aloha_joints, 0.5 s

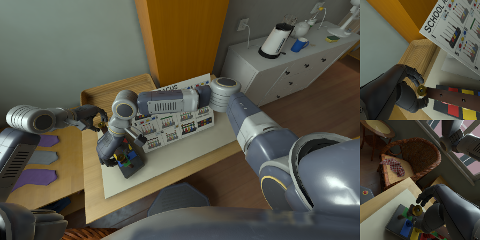R joints -3 73 -84 85 94 -63 -37, 294 180 191, 0 0 -100, -50 87 0, 33, tips 15 22 124, 24 71 125, 6 71 125, -10 40 66, -22 39 60. L joints 79 61 -84 111 62 -67 3, 459 269 191, 0 0 -100, -91 41 0, 34, tips 15 -22 124, 24 -71 125, 6 -71 125, -10 -39 65, -22 -39 59. Torso joints 622. Base. Head -11 57. Camera 101 -12 689, 53 -11 -84, -20 -98 0
[1.387, 1.071, -1.474, 1.930, 1.091, -1.174, 0.044, 0.35, 0.015, -0.022, 0.124, 0.024, -0.071, 0.125, 0.006, -0.071, 0.125, -0.010, -0.039, 0.065, -0.022, -0.039, 0.059, -0.061, 1.268, -1.469, 1.488, 1.634, -1.103, -0.651, 0.35, 0.015, 0.022, 0.124, 0.024, 0.071, 0.125, 0.006, 0.071, 0.125, -0.010, 0.040, 0.066, -0.022, 0.039, 0.060, 0.622, 0.000, 0.000, 0.000, -0.199, 1.001]

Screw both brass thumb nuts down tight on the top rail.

[1.388, 1.070, -1.474, 1.924, 1.103, -1.172, 0.025, 0.19, 0.015, -0.029, 0.124, 0.024, -0.065, 0.125, 0.006, -0.066, 0.125, -0.010, -0.041, 0.066, -0.021, -0.039, 0.059, -0.064, 1.270, -1.470, 1.485, 1.630, -1.104, -0.643, 0.20, 0.015, 0.028, 0.124, 0.024, 0.066, 0.125, 0.007, 0.065, 0.125, -0.010, 0.040, 0.066, -0.021, 0.039, 0.059, 0.622, 0.000, 0.000, 0.000, -0.202, 1.001]
